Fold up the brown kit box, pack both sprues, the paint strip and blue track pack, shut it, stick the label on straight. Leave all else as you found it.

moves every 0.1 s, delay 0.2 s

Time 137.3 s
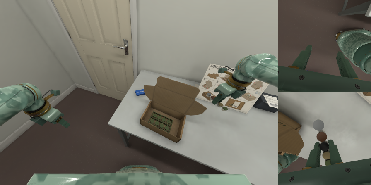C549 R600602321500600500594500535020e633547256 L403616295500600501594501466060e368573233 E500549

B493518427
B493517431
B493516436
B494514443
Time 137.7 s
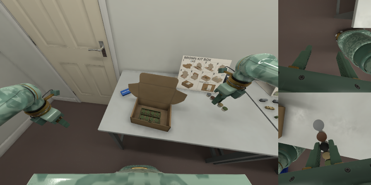C549 R600602321500600500594500535020e633547261 L403616296500600501594501466060e369573230 E500549

B495512451
B496510461
B497507470
B498505479
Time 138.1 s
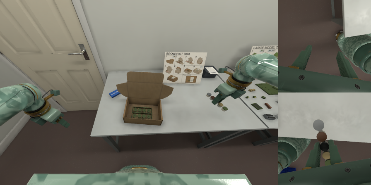C549 R600602321500600500594500535020e633547257 L403616296500600501594501466060e368573233 E500549

B499502490
hold
hold
hold
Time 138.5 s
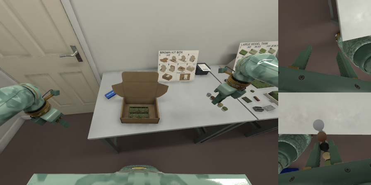C549 R600602321500600500594500535020e633547256 L403616296500600501594501466060e368573233 E500549

hold
R479504502500502500500
R458508505500505500500
R447510506500506500500
R445511506500506500500
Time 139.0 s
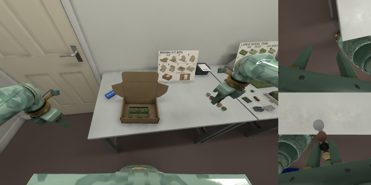C549 R596603321500600500594500533020e632548258 L403615296500600501594501466060e368573233 E500549

R444511506500507500500
R444511506501507500500
R443511506501506501500
R443510506500506501500
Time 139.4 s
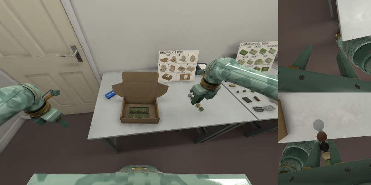C549 R573608324501600499597499524020e624552273 L403616295500600501594501466060e368573233 E500549

R443511506500507501500
R444511506501507500500
R443511507501507500500
R444511507501506501500
